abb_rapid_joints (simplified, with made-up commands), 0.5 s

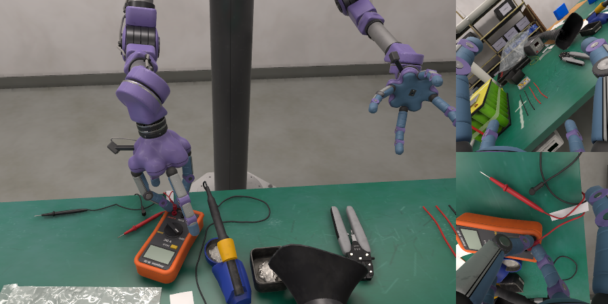R joints 25 11 79 55 -115 -68, 671 -319 62, 20 10 -98, -27 96 5, 0, tips 0 -9 179, 115 0 177, 0 11 179, -115 0 177. L joints -14 31 98 132 -27 7, 625 316 156, 89 -46 -7, -45 -88 13, 195, tips 0 110 179, 110 0 179, 0 -110 179, -110 0 179. Camera 1329 -363 723, -76 20 -62, 25 97 0
T_ROB_R: MoveAbsJ [25.5,10.7,79.4,54.5,-115.2,-68.0], v10, fine, tool0;
T_ROB_R: g_MoveTo 0.4;
T_ROB_R: Set_thumb [0.0,-9.4,178.7];
T_ROB_R: Set_index [115.3,0.0,176.7];
T_ROB_R: Set_middle [-0.2,10.6,178.9];
T_ROB_R: Set_ring [-115.3,0.0,176.9];
T_ROB_L: MoveAbsJ [-13.5,31.1,98.1,132.2,-26.9,7.0], v10, fine, tool0;
T_ROB_L: g_MoveTo 195.4;
T_ROB_L: Set_thumb [0.0,109.8,178.8];
T_ROB_L: Set_index [109.9,0.0,178.8];
T_ROB_L: Set_middle [0.0,-109.9,178.8];
T_ROB_L: Set_ring [-109.9,0.0,178.8];

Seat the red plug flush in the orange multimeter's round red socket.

T_ROB_R: MoveAbsJ [30.0,9.2,73.8,54.2,-120.3,-65.5], v50, fine, tool0;
T_ROB_R: g_MoveTo 0.0;
T_ROB_R: Set_thumb [-1.0,12.5,163.8];
T_ROB_R: Set_index [115.4,0.0,176.6];
T_ROB_R: Set_middle [1.5,-21.8,155.4];
T_ROB_R: Set_ring [-114.8,0.0,177.4];
T_ROB_L: MoveAbsJ [-13.5,31.0,98.1,132.1,-27.0,7.1], v10, fine, tool0;
